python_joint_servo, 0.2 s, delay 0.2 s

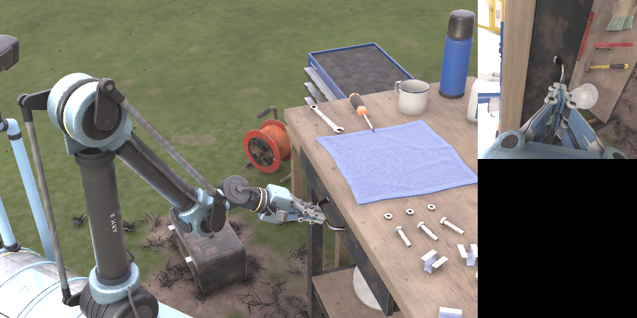R joints -75 3 149 -43 41 141, 502 501 813, 62 62 -48, -34 -34 -88, 0. Camera 1057 -652 1849, -47 69 -55, 85 52 -7
arm.servo_j([-1.316, 0.058, 2.602, -0.757, 0.708, 2.458])
arm.gripper.move(0.000)

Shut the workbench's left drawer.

arm.servo_j([-1.267, 0.132, 2.603, -0.728, 0.665, 2.415])
